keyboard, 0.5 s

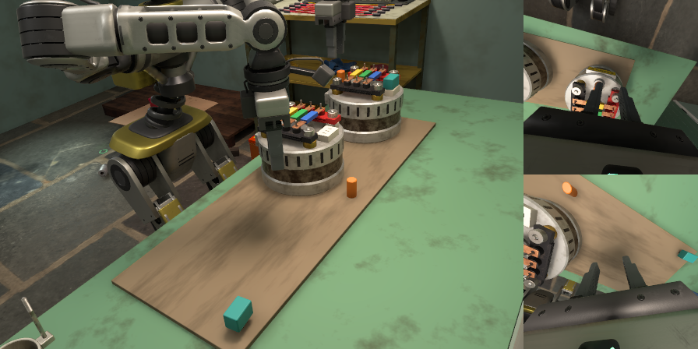R -13 345 631, 0 100 0, 7 0 -100, 43. L 151 307 1064, 0 100 0, 60 0 80, 29. Base. Camera 1338, -5 52 85, 99 10 0

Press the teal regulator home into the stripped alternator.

R> a33 f38 s108 q28 x3
